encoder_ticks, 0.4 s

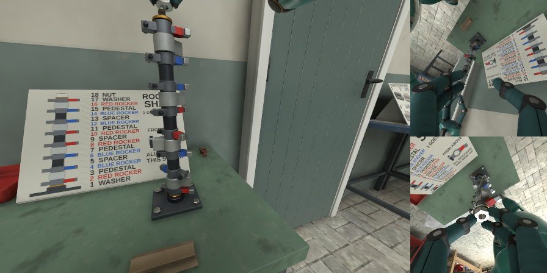R joints 118 79 -47 99 126 -114 -147, 422 -225 418, -11 20 -97, -86 -51 -1, 11, tips 0 -11 145, 12 22 146, -12 12 146. L joints 116 62 -45 99 -59 85 89, 459 26 427, -4 -62 -79, 96 20 -20, 48, tips 0 33 146, 12 -32 146, -12 -32 146. Torso joints 383. Base. Head -46 17. Camera 160 -67 252, 67 -68 -30, -72 -70 0
3393,2947,1510,3178,3478,745,376,11,0,-11,145,12,22,146,-12,12,146,3363,2748,1541,3176,1371,3011,3066,48,0,33,146,12,-32,146,-12,-32,146,383,0,0,2048,1527,2243

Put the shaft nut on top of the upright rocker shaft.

3398,2929,1519,3215,3497,764,417,0,0,-4,142,12,13,143,-12,7,144,3362,2748,1541,3176,1371,3011,3066,48,0,33,146,12,-32,146,-12,-32,146,384,0,0,2048,1528,2243
